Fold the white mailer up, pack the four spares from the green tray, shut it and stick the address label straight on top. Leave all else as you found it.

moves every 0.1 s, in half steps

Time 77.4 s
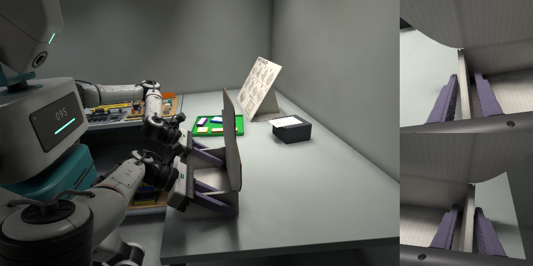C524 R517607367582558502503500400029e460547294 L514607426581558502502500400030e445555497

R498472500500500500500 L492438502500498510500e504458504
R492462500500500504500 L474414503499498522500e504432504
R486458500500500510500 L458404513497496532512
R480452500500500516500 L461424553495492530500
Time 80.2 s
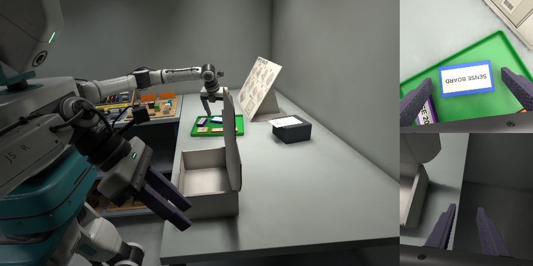C524 R492581335557582501502500400038e431532262 L523606531519592535587500452123e435544508

L500534500
L500520500
hold
L500500500
L500500500500500500478
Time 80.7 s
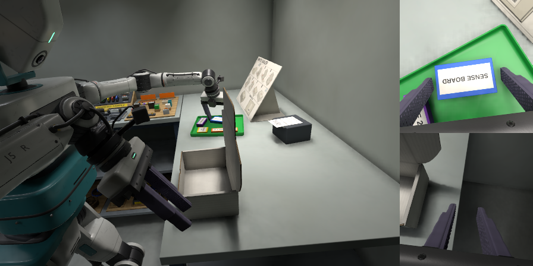C524 R492581335557582501502500400038e431532262 L523611531520591535587500451123e435546508

hold
hold
hold
hold
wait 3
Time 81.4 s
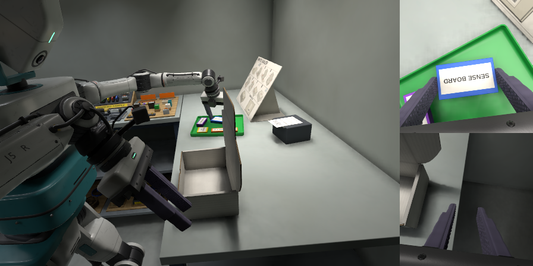C524 R492581335557582501502500400038e431532262 L523611531520591535587500451104e435546508

L500468500
L498434496
L495418474502508502500
L487422444502518504500e490468508
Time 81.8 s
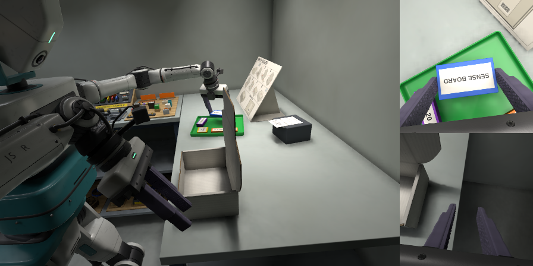C524 R492581335557582501502500400038e431532262 L523599529520591535586501449104e434542509

L478446411500526506500e484476512
L469472387500532506500e480488514
L463486373500536506500e482492512
R500500500 L461486373498536504500
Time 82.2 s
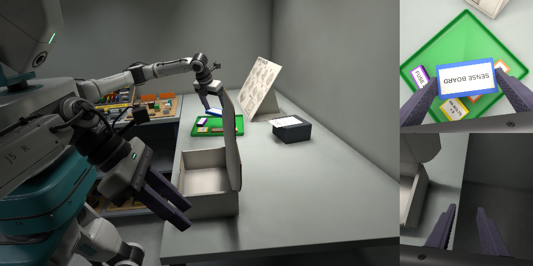C524 R492581335557582501502500400038e431532262 L517591506525592531572504431104e430538511

L457488373496534504500
L455488373496532504500
L455488371496530504500
L455488371496528504500
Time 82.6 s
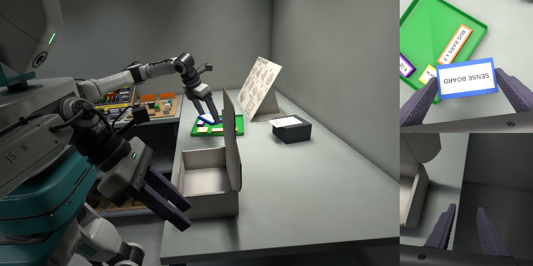C524 R492581335557582501502500400038e431532262 L507588478530593523553504415104e431538511

L457488371496528502500e531488477
L461488369496526504500e541484467
L471488367496524504500e555484449
L481492368498524502500e559490441
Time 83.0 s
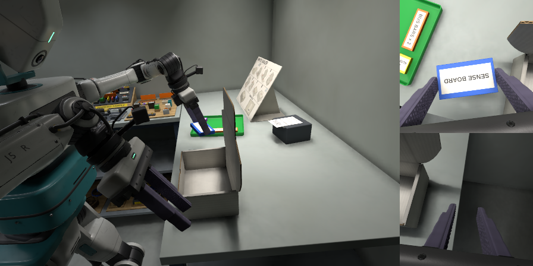C524 R491581335557582501502500400038e431532262 L499585450532594515535503406104e440535503

L493492366498524500500e562490431
L505492366498524496500e562488417
L513496368498524494500e556490413
L515500376498524494500e546494419
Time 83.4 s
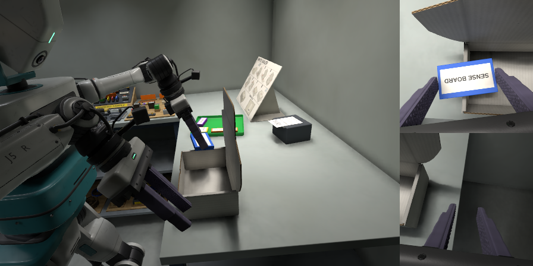C524 R492581335557582501502500400038e431532262 L499583420536593508517502402104e454533486

L510502398498522494500e531496437
L506502424496520494500
L503500460
L500500488498504498500
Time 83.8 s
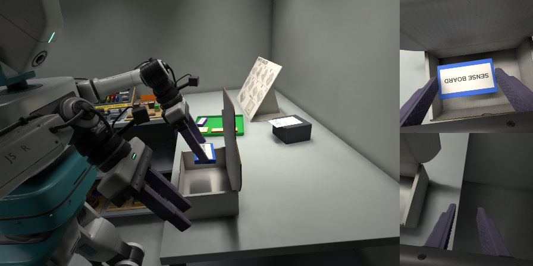C524 R492581335557582501502500400038e431532262 L501584403540592502504501400104e459532475

hold
hold
hold
hold
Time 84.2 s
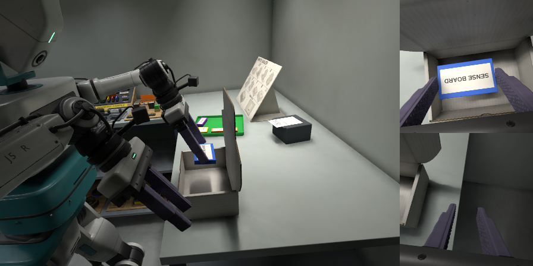C524 R492581335557582501502500400038e431532262 L501584403541591502504500400104e459532475

L520524500
L536550501
L528568501
L512574502
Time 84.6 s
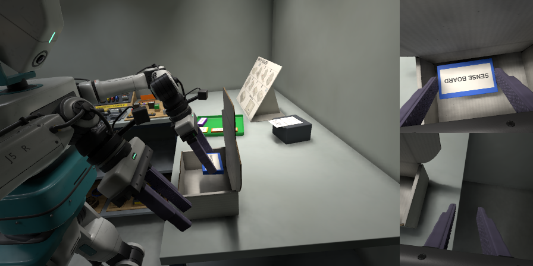C524 R492581335557582501502500400038e431532262 L506595403540592502504500400104e459538474

L502576502
L500574500
L500558498e500526498
L500540500500500500510e500514498
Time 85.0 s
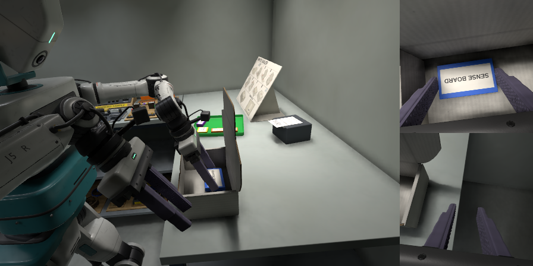C524 R492581335557582501502500400038e431532262 L506609403541591502504500400104e459545475

L500520500e500506500
hold
hold
L500500500
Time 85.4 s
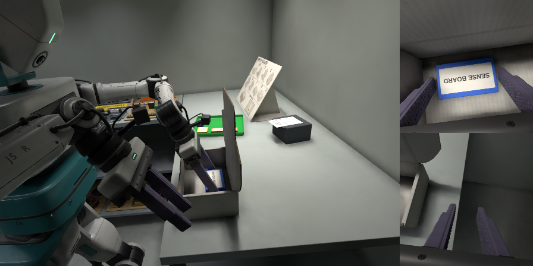C524 R492581335557582501502500400038e431532262 L506611404541591502504500400114e459546475

hold
hold
hold
L498468500
L496432500
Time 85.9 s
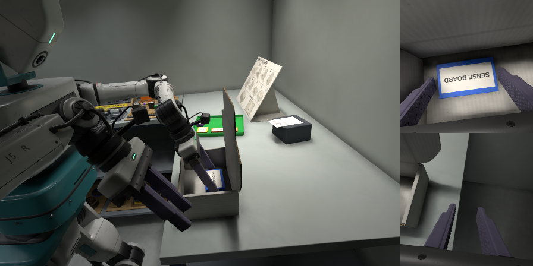C524 R492581335557582501502500400038e431532262 L506609404540591502504500400114e459545475

L496402500
L496390508500500500496
L497408542500504504500e483450532
L500440580500508506489
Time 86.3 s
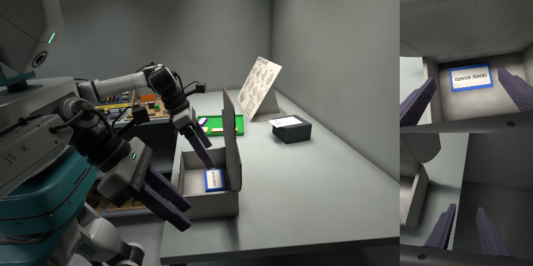C524 R492581334557582501502500400038e431532262 L505587407540592501503500400114e458535478

L502472606498510508500
L499496620498510510494
L501506624500510512500
L503510626502510512493
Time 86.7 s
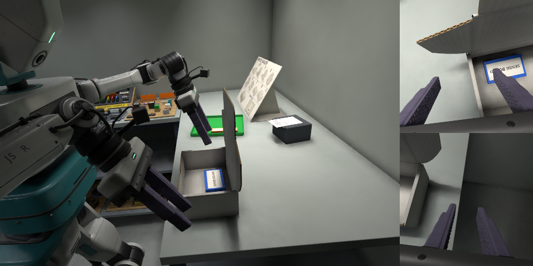C524 R492581335557582501502500400038e431532262 L505584433533594497495498400097e445536498

L511512624502510512500e445504557
L517516624502508510494
L525516623504506508500
L531518621504504508493
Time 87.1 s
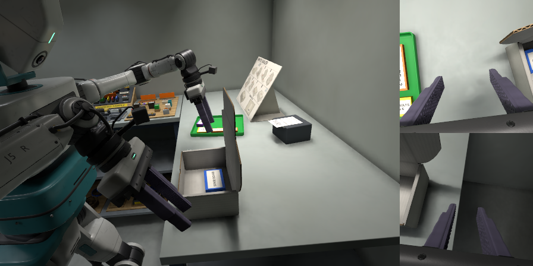C524 R492581335557582501502500400038e431532262 L509587460525597496488499401084e434538509

L537522617504502506500
L541522617504502504494
L543522615
L542522607502500502497e506502494
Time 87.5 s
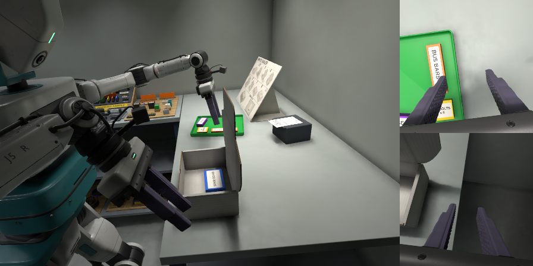C524 R492581335557582501502500400038e431532262 L517592486521598496486499401071e433541510

L532520589e508494492
L525514565e510498492
L513506534
L506502510
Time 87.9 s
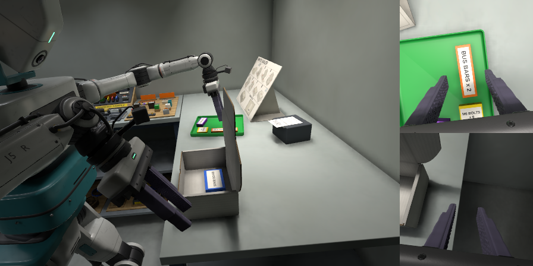C524 R492581335557582501502500400038e431531262 L522595501520598496487499401068e435540508

hold
hold
hold
hold
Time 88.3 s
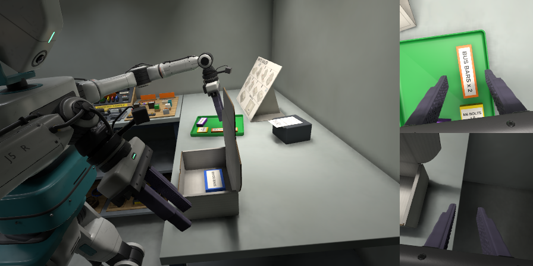C524 R492581335557582501502500400038e431531262 L523595501521598497487500401068e435540508

L504526500500500500489
L508552500500500500485
L506560500
L504550500
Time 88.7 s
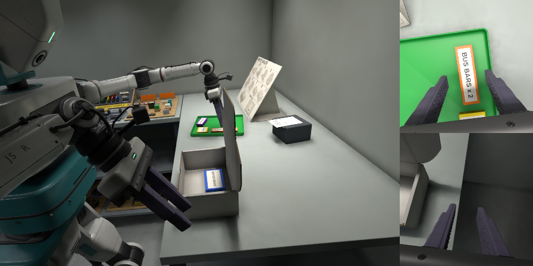C524 R492581335557582501502500400038e431531262 L524604501520598497487500401068e435544508

L502542502
L500534500
L500520500
hold
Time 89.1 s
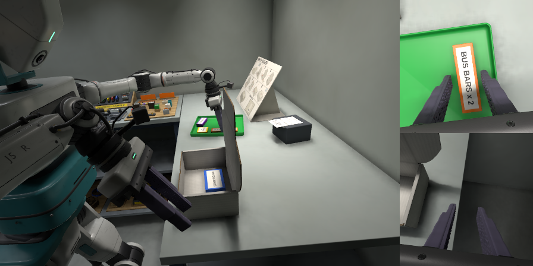C524 R492581335557582501502500400038e431531262 L524611501521598497487500401053e435547508

hold
L500500500500500500479
hold
hold
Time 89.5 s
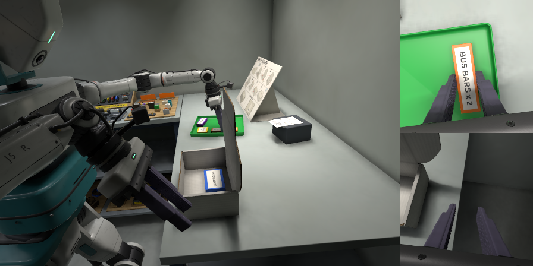C524 R492581335557582501502500400038e431531262 L524611501521598497487500401036e435547508

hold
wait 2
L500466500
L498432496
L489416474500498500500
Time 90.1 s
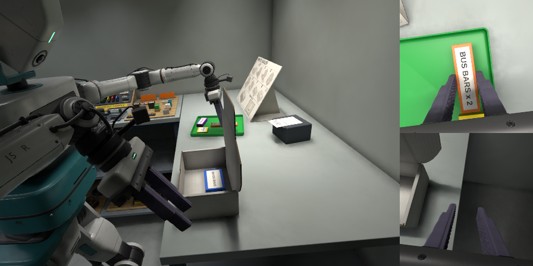C524 R492581335557582501502500400038e431531262 L524602500521598497487500401036e435544508

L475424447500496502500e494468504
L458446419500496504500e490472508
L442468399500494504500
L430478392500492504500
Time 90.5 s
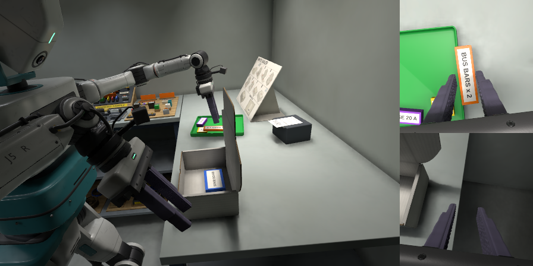C524 R492581335557582501502500400038e431532262 L513591481519598499491501400033e432539510

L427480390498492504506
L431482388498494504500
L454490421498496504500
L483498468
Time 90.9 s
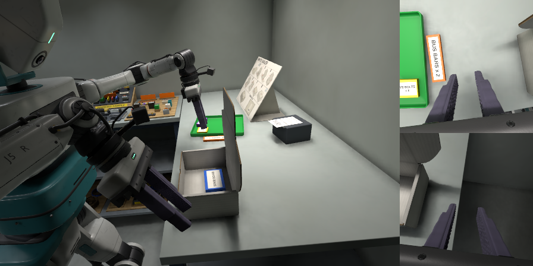C524 R492581335557582501502500400038e431532262 L501588462518598500496501400032e433538510

L498502494498500502500
hold
hold
L499520526500502498505
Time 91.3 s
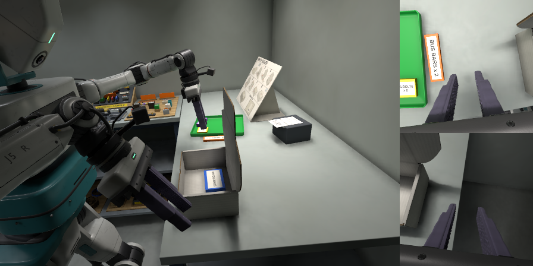C524 R492581335557582501502500400038e431532262 L501588462518598499495500400032e433538509

L499542552500504498511
L498552566500506498500
L500554568500506496514
L501554560500504496500
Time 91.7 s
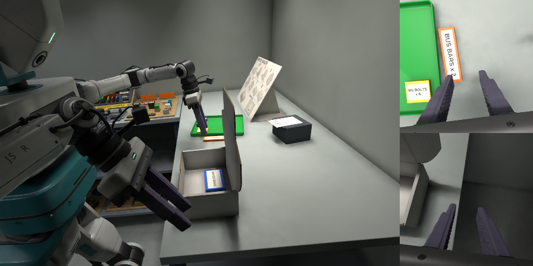C524 R492581335557582501502500400038e431532262 L501600477520598498491500400047e425543515

L499550548500504498500
L499540528
L500532508
L500530500
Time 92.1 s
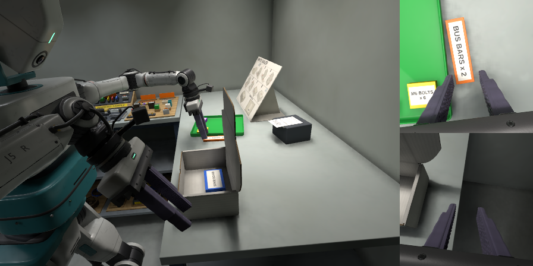C524 R492581335557582501502500400038e431532262 L501608482521598498490500401047e420546517

L504528498
L522520497
L542508495
L550502493e541500477
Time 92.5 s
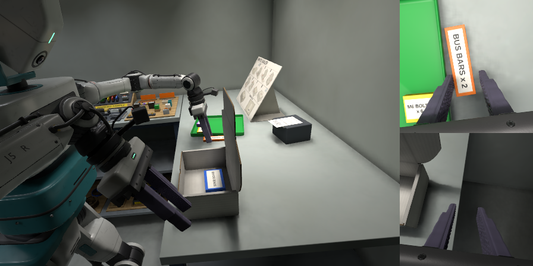C524 R492581335557582501502500400038e431532262 L507612481520598498490500400047e424547515

L548500493e539496477
L530500495
hold
hold
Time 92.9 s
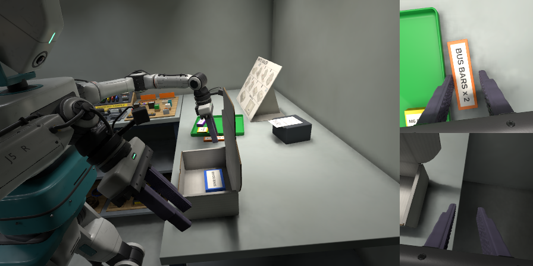C524 R492581335557582501502500400038e431532262 L512612480520598498490500400047e430547512

L500500500500500500483
hold
L500500500
hold
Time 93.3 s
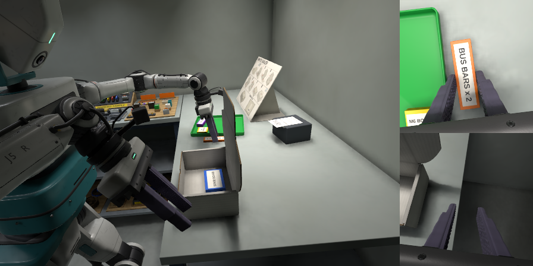C524 R492581335557582501502500400038e431532262 L512612480520598498490500400035e430547512

hold
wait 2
L500500500500500498494
hold
L500500500
